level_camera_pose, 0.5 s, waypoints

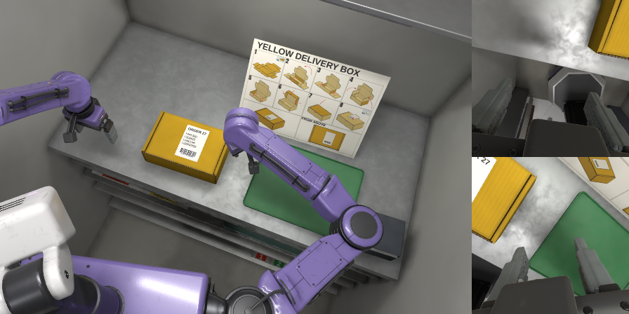R 57 985 496, 11 96 26, 88 -21 43, 60. L -363 975 528, 0 100 0, 95 0 -32, 94. Base. Camera 1186, 3 91 42, 100 -3 0
R514746374511596526588479543060 L409744382500600500595500468094 B500500500

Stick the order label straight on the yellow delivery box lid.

R516746373509596525589481542060
